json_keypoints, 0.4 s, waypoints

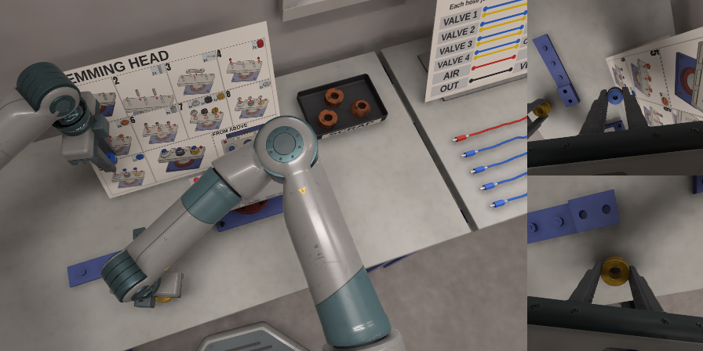R 377 101 31, 0 1 -100, -27 -96 -1, 52. L 658 145 185, 0 0 -100, 99 -12 0, 28. Base. Camera 233 -95 959, 37 -9 -93, -24 -97 0
{"right": {"points": [376.7, 100.3, 150.9, 386.7, 135.5, 31.1, 367.1, 66.6, 30.6]}, "left": {"points": [657.5, 144.9, 304.6, 682.0, 142.1, 184.7, 633.9, 147.7, 184.5]}, "base": [0.0, 0.0, 0.000]}

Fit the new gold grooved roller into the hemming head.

{"right": {"points": [390.4, 29.1, 211.9, 399.1, 59.4, 92.1, 382.2, 0.1, 91.7]}, "left": {"points": [657.3, 143.9, 304.9, 678.8, 141.7, 185.0, 636.7, 146.6, 184.8]}, "base": [0.0, -0.1, 0.000]}
